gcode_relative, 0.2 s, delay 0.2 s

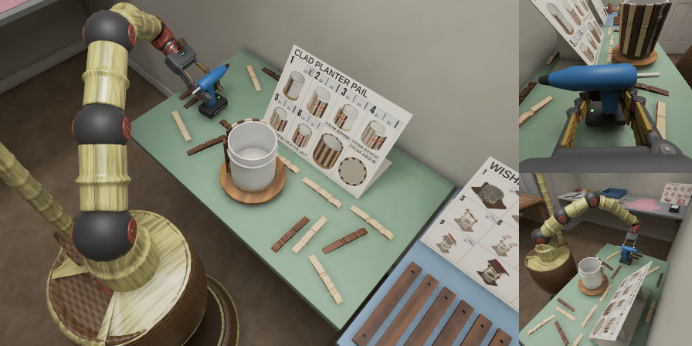R 584 293 98, 8 -87 -49, -100 -10 0, 54. Base. Camera 23 -472 1001, 40 38 -83, 69 -72 0

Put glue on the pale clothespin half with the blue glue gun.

G91 G1 X-36.4 Y-18.9 Z8.2 A-0.1 B1.2 C-8.8 S53.4
